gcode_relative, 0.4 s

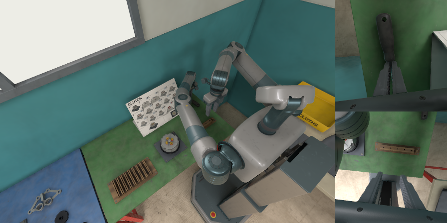R 335 -14 308, 0 0 -100, -4 -100 0, 46. L 691 -157 15, 0 0 -100, -6 100 0, 6. Base. Camera -1 473 1065, 53 -30 -80, -57 -82 -8

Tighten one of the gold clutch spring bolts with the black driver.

T2 G91 G1 X-0.4 Y-0.3 Z19.0 A0.0 B0.0 C0.0 S0.0
